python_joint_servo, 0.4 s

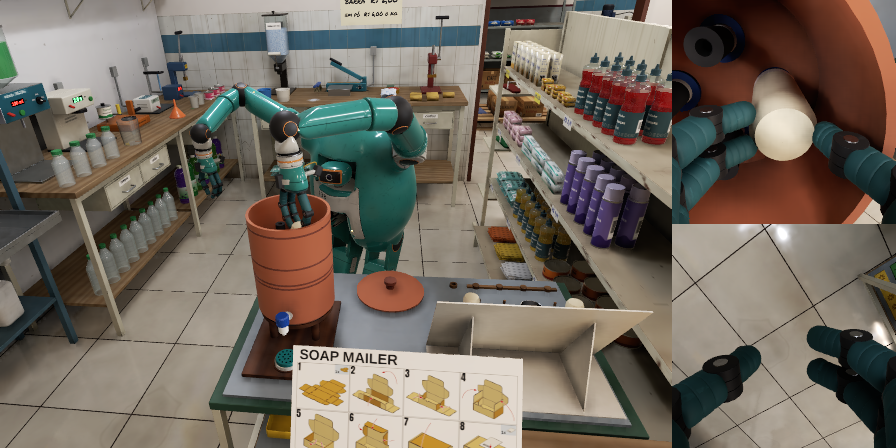R joints 77 116 -79 119 104 -73 -69, 308 -474 980, 0 0 -100, 2 100 0, 28, tips 0 -23 145, 12 22 146, -12 22 147. L joints 130 49 -114 59 -55 91 99, 571 227 1163, 3 10 -99, 31 95 10, 33, tips 0 26 145, 12 -25 147, -12 -24 146. Torso joints 479. Base. Camera 1266 884 1666, -70 -54 -47, -60 80 -4
right.servo_j([1.351, 2.025, -1.382, 2.084, 1.813, -1.283, -1.204])
right.gripper.move(0.028)
right.move_thumb(0.000, -0.023, 0.145)
right.move_index(0.012, 0.022, 0.146)
right.move_middle(-0.012, 0.022, 0.147)
left.servo_j([2.263, 0.856, -1.985, 1.034, -0.963, 1.594, 1.736])
left.gripper.move(0.033)
left.move_thumb(0.000, 0.026, 0.145)
left.move_index(0.012, -0.025, 0.147)
left.move_middle(-0.012, -0.024, 0.146)
torso.move(0.479)
base.move(0.000, 0.000, 0.000)

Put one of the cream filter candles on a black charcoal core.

right.servo_j([1.352, 2.026, -1.381, 2.086, 1.813, -1.283, -1.203])
left.servo_j([2.226, 0.874, -1.892, 1.050, -1.041, 1.626, 0.923])
left.gripper.move(0.018)
left.move_thumb(0.000, 0.014, 0.142)
left.move_index(0.012, -0.016, 0.144)
left.move_middle(-0.012, -0.017, 0.144)
